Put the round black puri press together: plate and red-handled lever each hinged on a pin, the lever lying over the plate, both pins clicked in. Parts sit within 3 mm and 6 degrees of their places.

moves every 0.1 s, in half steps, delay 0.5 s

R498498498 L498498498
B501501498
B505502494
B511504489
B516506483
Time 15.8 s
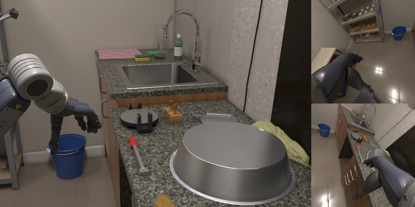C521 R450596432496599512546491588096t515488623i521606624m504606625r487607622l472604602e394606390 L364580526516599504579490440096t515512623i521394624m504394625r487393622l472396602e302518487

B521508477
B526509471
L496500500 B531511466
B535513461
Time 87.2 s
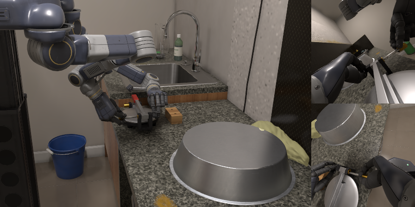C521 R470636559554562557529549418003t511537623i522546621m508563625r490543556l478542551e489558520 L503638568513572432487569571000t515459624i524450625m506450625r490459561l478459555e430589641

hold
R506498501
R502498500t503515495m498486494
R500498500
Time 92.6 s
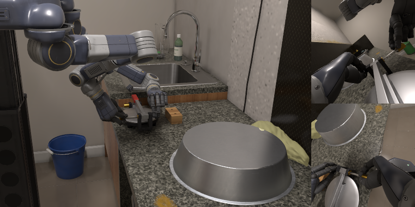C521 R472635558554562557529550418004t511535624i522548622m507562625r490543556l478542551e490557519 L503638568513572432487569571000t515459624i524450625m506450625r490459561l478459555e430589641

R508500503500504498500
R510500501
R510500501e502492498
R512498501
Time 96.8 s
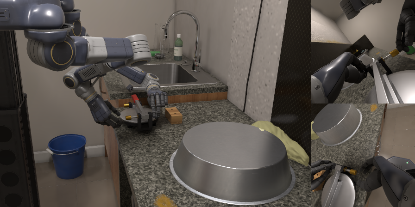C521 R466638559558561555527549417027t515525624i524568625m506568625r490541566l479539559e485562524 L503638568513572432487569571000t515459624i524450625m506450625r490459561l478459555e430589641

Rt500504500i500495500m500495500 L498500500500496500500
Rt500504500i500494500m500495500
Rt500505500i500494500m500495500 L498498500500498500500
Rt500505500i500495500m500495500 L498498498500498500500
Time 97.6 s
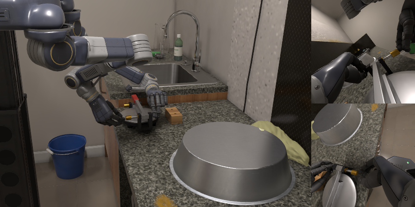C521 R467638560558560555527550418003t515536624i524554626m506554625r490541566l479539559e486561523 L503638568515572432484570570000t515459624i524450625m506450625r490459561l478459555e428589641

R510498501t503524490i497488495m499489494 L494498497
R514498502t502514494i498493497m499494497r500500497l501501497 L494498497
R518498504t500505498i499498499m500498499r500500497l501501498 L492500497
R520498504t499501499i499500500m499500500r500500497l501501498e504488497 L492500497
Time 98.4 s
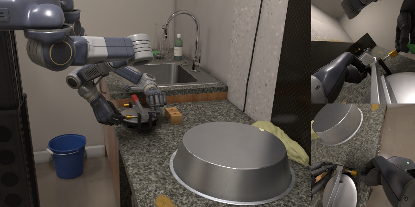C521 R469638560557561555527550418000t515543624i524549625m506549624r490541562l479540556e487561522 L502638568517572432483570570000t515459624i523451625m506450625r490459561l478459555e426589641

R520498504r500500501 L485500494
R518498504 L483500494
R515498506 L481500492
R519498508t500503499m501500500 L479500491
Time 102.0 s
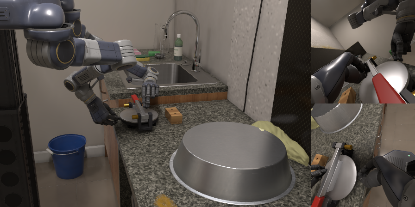C521 R461648579558560555527550418000t515540623i524549625m506549625r490541560l479540554e472568534 L493636592500572430500570572000t515459624i524450625m506450625r490459561l478459555e430582644

hold
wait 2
R487492494t499500500i501504501m500502500r500500501l500500501 L506486501t501499500i500499500m500499500
R475484489t499489501i502512501m500513501r500500502l501499502 L514470502t500510501i502488501m501487501r500500502l500500501
R474468479500500502500t498477501i501525501m501521501r500501503l501498503 L522448505t500522501i501477501m501475501l500500502
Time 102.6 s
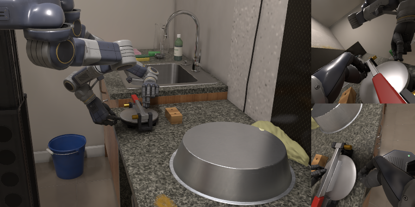C521 R461648579558560555527550418000t515540623i524549625m506549625r490541560l479540554e472568534 L493636592500572430500570572000t515459624i524450625m506450625r490459561l478459555e430583644

R486450466498500504500t499475501i500523500m500522500r499501503l500498503 L523430509t500525500i500479500m500474500r500500502
R517428448491500507500t500484500i499515499m500518500r500500502l500500502e554450470 L519410512i499483499r500500502l500500502
R545414433489500511500t501493500i499508499 L513402512498500500500i499490499r500500502
R557408428489500511500r500499501l500501501e581424431 L507422509496500500500t500502500r500500502
R559408427491500509500r500499501l500500501e567406430 L501452504r500500502e501486504
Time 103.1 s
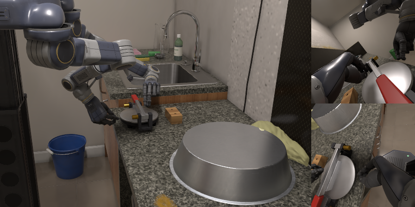C521 R458645578558560555527550417007t514534624i525556627m506557625r490541562l479540556e472567534 L495632593500572430500570572007t515465624i525443626m506442626r490459562l478460556e432580645

R555414430493500505500t501501500r500499501e551404428 L500476502l501501501e506490503
R548424437t501501500r500499501e535404430 Lr500501501
R534442454e519426446
R520464470 L496500498
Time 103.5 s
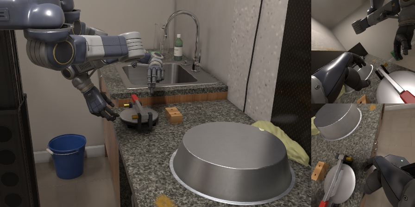C521 R462630566553567551524546415049t514514624i524577626m506579626r490541564l479539559e486554524 L499614596500571430500570571049t515485624i524422625m506421625r490459564l478460558e431571648

R508484485
Ll500500501
hold
hold
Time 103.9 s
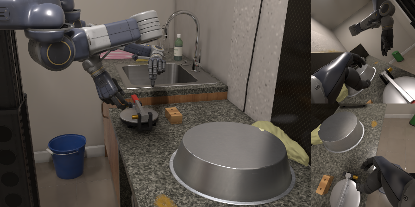C521 R474612552551571549523544413050t514514624i524579626m507579626r490540566l478539559e494535509 L500609597500571429500571571050t515486624i524421625m506421625r490460566l478460559e431570648

hold
hold
hold
hold
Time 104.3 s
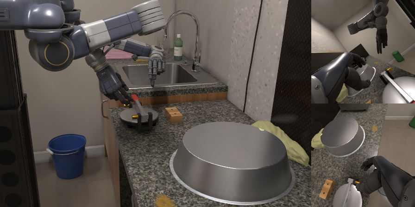C521 R476609549551571549522544413050t515514624i524579626m507579626r490540566l478539559e495533507 L499609597500571429500571571050t515486624i524421625m506421625r490460566l478461560e431570648

hold
hold
hold
hold
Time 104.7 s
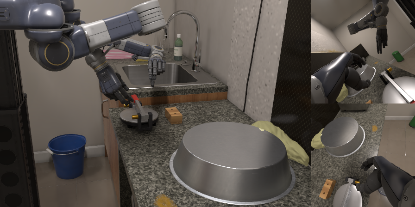C521 R476609549551571549522544413050t515514624i524579626m507579626r490540566l478539559e495533507 L499609597500571429500571571050t515486624i524421625m506421625r490460566l478461560e431570648

hold
hold
hold
hold
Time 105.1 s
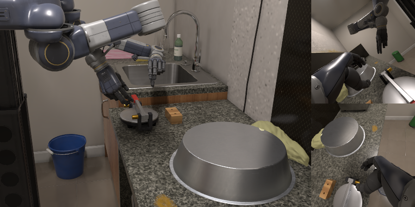C521 R476609550551571549522544413050t515514624i524579626m507579626r490540566l478539559e495533507 L499609597500571429500571571050t515486624i524421625m506421625r490460566l478461560e431570648

done
